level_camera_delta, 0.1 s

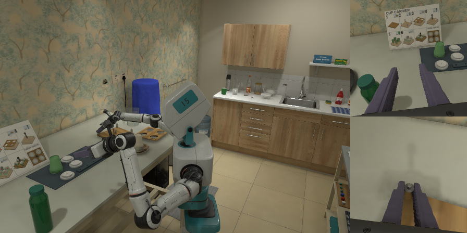R -599 807 1859, -68 64 35, 46 0 89, 17. L -395 520 964, -83 41 39, 42 0 91, 42. Base. Camera 1920, 1 34 94, 100 -2 0

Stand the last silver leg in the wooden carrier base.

R500509500500500500484 L500500500 B500500500
